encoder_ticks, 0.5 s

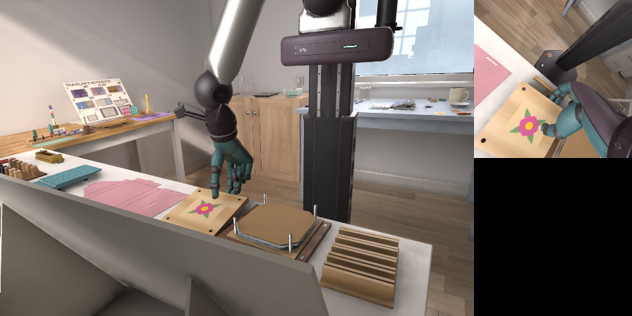R joints 0 73 -21 93 32 36 144, 448 -133 45, 37 -1 -93, -93 4 -37, 52, tips 15 14 125, 24 81 126, 6 80 125, -10 40 66, -21 39 60. Torso joints 858. Base. Camera 974 199 331, -83 -46 -31, -46 88 -6
2043,2875,1813,3107,2417,2452,3685,52,15,14,125,24,81,126,6,80,125,-10,40,66,-21,39,60,858,0,0,2048

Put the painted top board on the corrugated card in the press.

2041,2898,1809,3082,2413,2473,3695,52,15,13,125,24,81,125,7,81,125,-10,40,66,-21,39,60,858,0,0,2048
